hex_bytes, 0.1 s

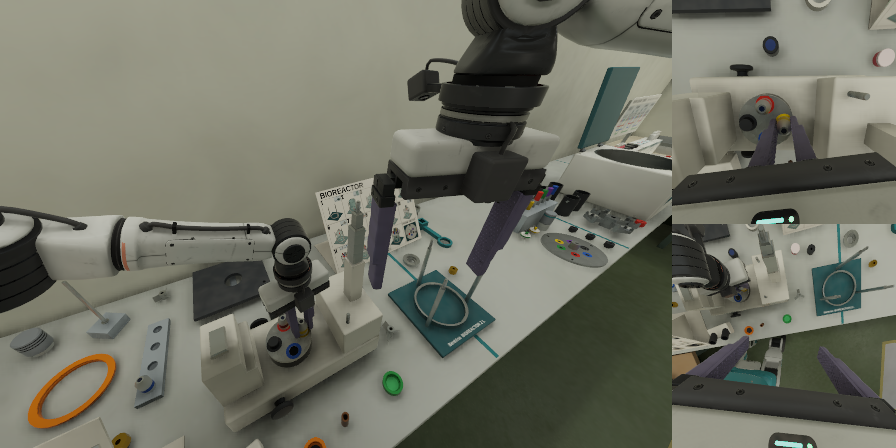R 118 212 200, 0 100 0, 99 0 16, 128. L -79 495 287, 0 100 1, 81 0 59, 24. Base. Head -9 35. Camera 1372, 0 58 82, 100 0 0

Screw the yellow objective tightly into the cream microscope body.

8008008008008008000008008008007FB7FFA8ADC8800800800800800
